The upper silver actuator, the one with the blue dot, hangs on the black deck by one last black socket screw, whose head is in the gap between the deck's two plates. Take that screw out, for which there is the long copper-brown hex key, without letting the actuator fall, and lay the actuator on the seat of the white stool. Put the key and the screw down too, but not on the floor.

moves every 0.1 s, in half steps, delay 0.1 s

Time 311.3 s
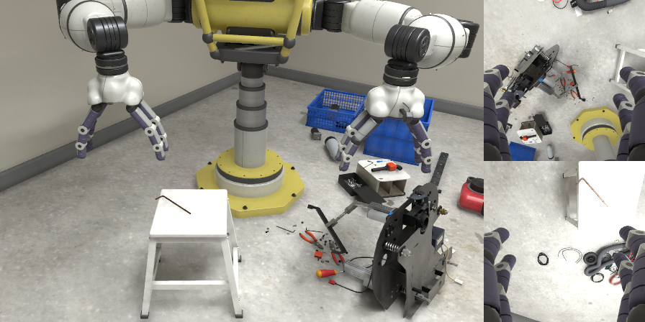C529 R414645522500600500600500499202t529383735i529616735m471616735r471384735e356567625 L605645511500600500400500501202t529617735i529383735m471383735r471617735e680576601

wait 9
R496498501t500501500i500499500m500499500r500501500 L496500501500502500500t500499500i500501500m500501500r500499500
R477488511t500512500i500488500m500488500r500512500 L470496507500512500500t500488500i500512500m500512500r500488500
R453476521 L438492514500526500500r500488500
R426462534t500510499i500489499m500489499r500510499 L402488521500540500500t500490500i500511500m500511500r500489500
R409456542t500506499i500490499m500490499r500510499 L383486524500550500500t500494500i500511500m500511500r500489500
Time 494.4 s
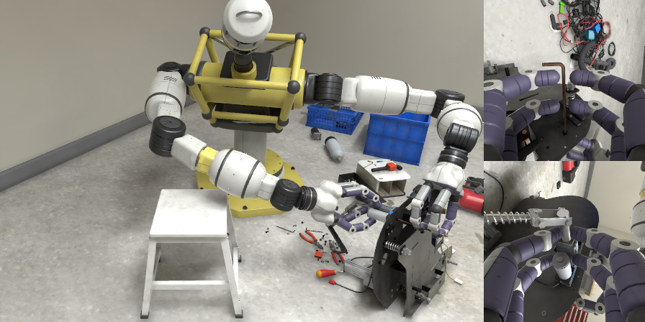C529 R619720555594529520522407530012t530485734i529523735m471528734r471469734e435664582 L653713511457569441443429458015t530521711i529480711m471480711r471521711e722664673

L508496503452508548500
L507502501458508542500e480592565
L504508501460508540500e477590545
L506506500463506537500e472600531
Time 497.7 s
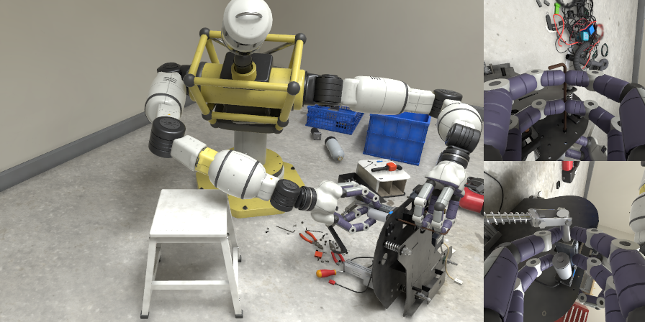C529 R619720555593529520522407530012t529485734i529522734m471528734r471468734e435664582 L654710512468580449438441448000t530512710i529489710m471490710r471512710e722659665

L492500500548492452500
L490500499547492453500t500490494i500516491m500515490r500483490
L490500499545494452500
L490502499544494453500t500490493i500517490m500516489r500482489e437424343
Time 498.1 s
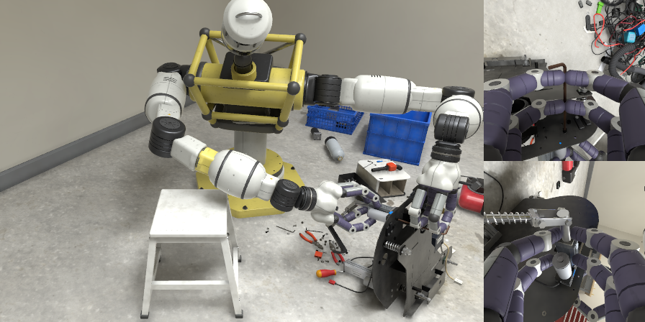C529 R619720555593529520522407530012t529485734i529522734m471528734r471468734e435664582 L655711513496597475431480431000t530511710i529489710m471490710r471513710e716645635

L490502499544492453500e425424349
L492502500544492453500t500489493i500518489m500518489r500481489e412428350
L493504501544494453500t500488492i500519488m500518488r500480488
L493504499544492453500
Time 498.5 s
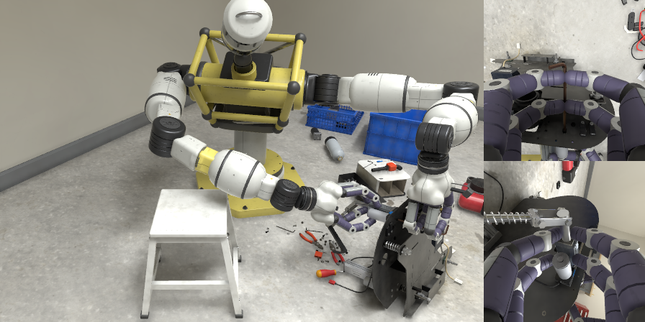C529 R619720555593529520522407530012t529485734i529522734m471528734r471469734e435664582 L655711513521598502434516427000t530511710i529489710m471490709r471512710e705635613

L493504499544492451500i500520487m500519487r500479487
L492506500541494453500t500487491m500520487r500478487e381468381
L493506501535496462500i500521486m500521486r500478486e391458408
L494502503523498472500e414454436
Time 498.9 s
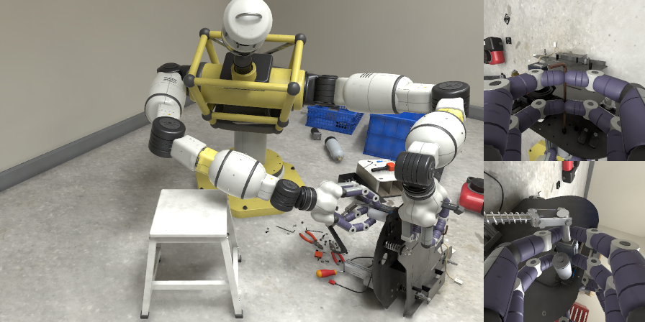C529 R619720555593529520522407530012t529485734i529522734m471528734r471469734e435664582 L656711514547581535450557435000t530511710i529490710m471490709r471512709e678625583

L496500504509502483500t500486490i500522485m500522485r500477485
hold
hold
hold
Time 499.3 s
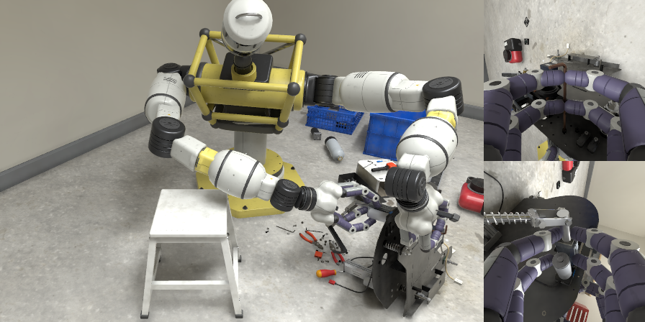C529 R619720555593529520522407530012t529485734i529522734m471528734r471468734e435664582 L656710514552576539454563438000t530511710i529489710m471490709r471512709e672622580

L497504506501502496500t500492494i500513492m500513492r500486492e493490499
L499504504503500494500t500499499i500502499m500502499r500498499e484490490
L499502504503500494500t500502500i500498500m500498500r500502500e486492491
Lt500504500i500496500m500496500r500504500
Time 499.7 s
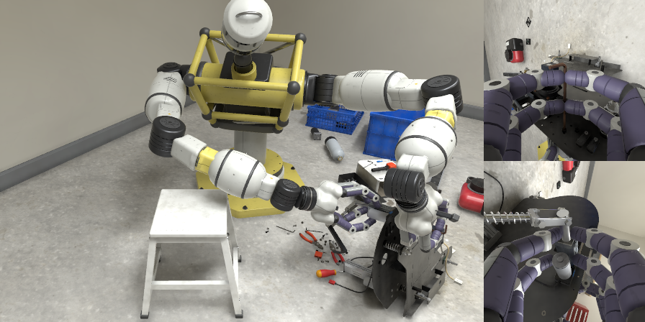C529 R619720555593529520523407530012t529485734i529522734m471528734r471468734e435664582 L656710514553575540456565438000t530512710i529490710m471489709r471512709e670620579

L499498504t500508500i500490500m500492501r500509501
Li500492500m500491501
Lm500494501r500504501
L503500500497502503500t500501500
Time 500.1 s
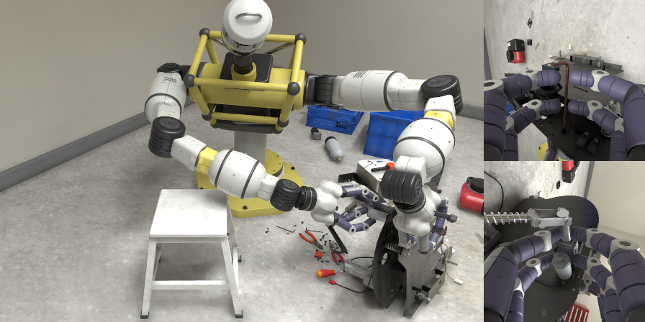C529 R619720555593529520523407530012t529485734i529522734m471528734r471468734e435664582 L656711514555574540456566439014t530520710i529481710m471481710r471520710e670620579

L507504501483504517500
L510508504469508531500
L510506504460508540500
L506502503459508544500
